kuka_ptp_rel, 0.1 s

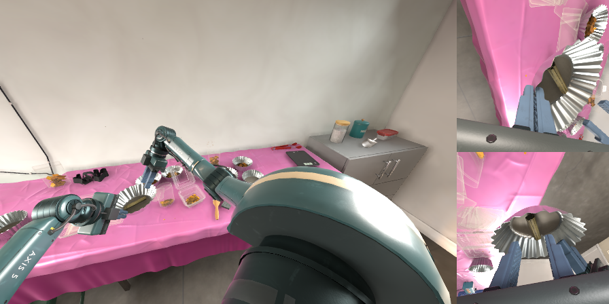R joints 56 28 -12 55 -118 102 108, 603 -309 228, 15 54 -83, -96 28 1, 34. L joints 64 -13 -60 46 -124 61 -105, 579 -190 182, 26 -52 -81, 35 -73 59, 2. Torso joints 421. Camera 76 -78 635, 45 -74 -49, -85 -52 0

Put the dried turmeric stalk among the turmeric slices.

R: PTP_REL {A1 -0.17, A2 -0.43, A3 -0.33, A4 -0.58, A5 -0.14, A6 -0.68, A7 -0.45}
L: GRIP(0.0)
